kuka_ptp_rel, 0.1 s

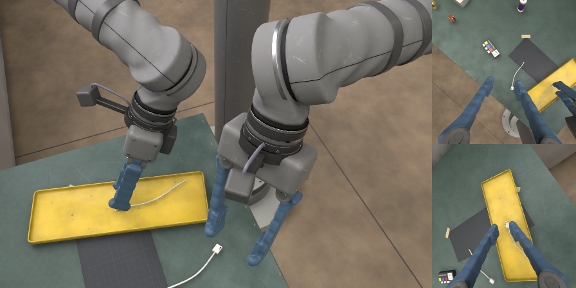R joints 89 6 -104 71 -143 102 -68, 656 -42 903, 33 -29 -90, -92 -29 -24, 26. L joints 83 28 -74 70 -136 97 -9, 725 167 1000, 32 -12 -94, -34 -94 1, 50. Camera 964 209 1505, -59 -17 -79, -28 96 0

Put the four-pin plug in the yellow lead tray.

R: PTP_REL {A1 1.62, A2 0.13, A3 0.15, A4 0.41, A5 0.92, A6 0.98, A7 -0.80}
R: GRIP(46.4)
